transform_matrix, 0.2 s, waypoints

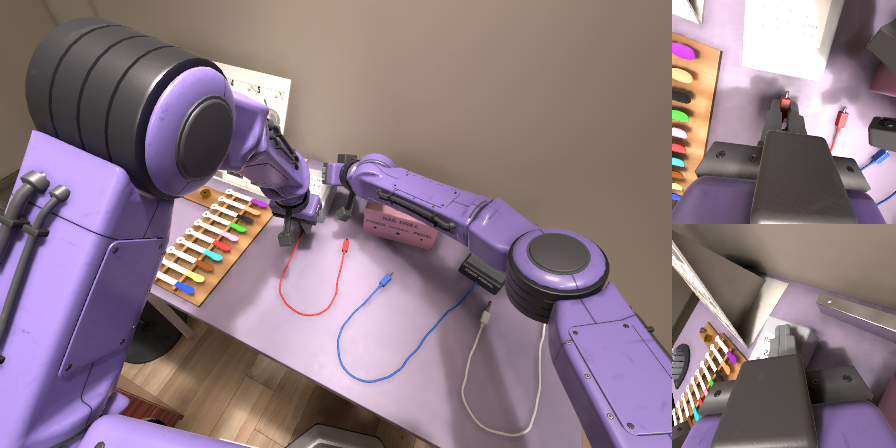R 707 151 81, 60 59 -54, 48 -80 -36, 0. L 558 176 42, 26 -2 -96, -9 -100 0, 12. Base. Camera 122 14 604, 63 12 -77, 19 -98 0
right matrix: 0.647 0.475 0.596 0.707 0.046 -0.805 0.592 0.151 0.761 -0.355 -0.543 0.081; gripper: 0.000
left matrix: 0.961 -0.088 0.262 0.558 -0.085 -0.996 -0.022 0.176 0.263 -0.001 -0.965 0.042; gripper: 0.012
base: 0.000 0.000 0.000

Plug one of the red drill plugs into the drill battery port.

right matrix: 0.659 0.470 0.587 0.707 0.055 -0.809 0.585 0.151 0.750 -0.353 -0.559 0.071
left matrix: 0.962 -0.088 0.259 0.562 -0.085 -0.996 -0.022 0.177 0.260 -0.001 -0.965 0.040; gripper: 0.000
